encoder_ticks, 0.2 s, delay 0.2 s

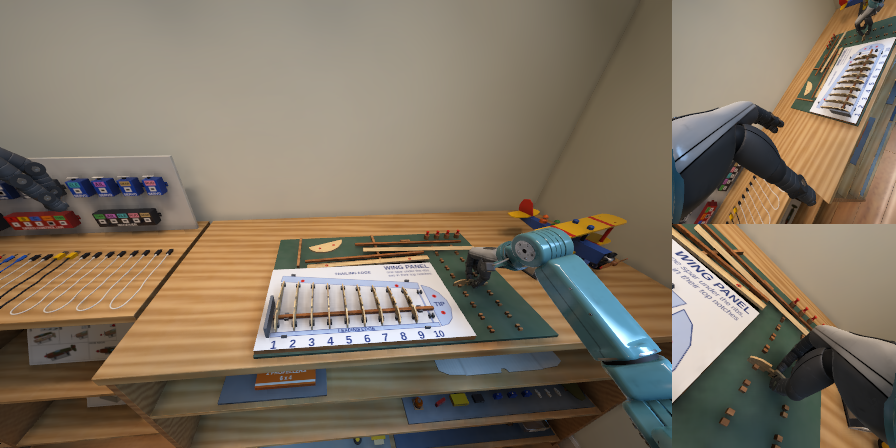R joints 13 49 20 102 41 -80 14, 479 -533 29, 0 0 -100, 95 -33 0, 4, tips 15 33 124, 16 61 126, 6 43 74. L joints 105 51 -43 98 95 -103 10, 478 257 368, 0 0 -100, -76 65 0, 96, tips 15 12 123, 21 -106 124, 4 -106 125. Torso joints 251. Base. Head -19 32. Camera 176 -29 488, 81 -27 -52, -32 -95 0
2195,2602,2276,3209,2513,1139,2204,4,15,33,124,16,61,126,6,43,74,3240,2631,1561,3165,3134,874,2159,96,15,12,123,21,-106,124,4,-106,125,251,0,0,2048,1834,2407

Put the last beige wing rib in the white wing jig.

2194,2605,2275,3208,2514,1140,2197,0,15,39,124,16,53,126,6,43,74,3240,2631,1561,3165,3134,874,2159,96,15,12,123,21,-106,124,4,-106,125,251,0,0,2048,1835,2407
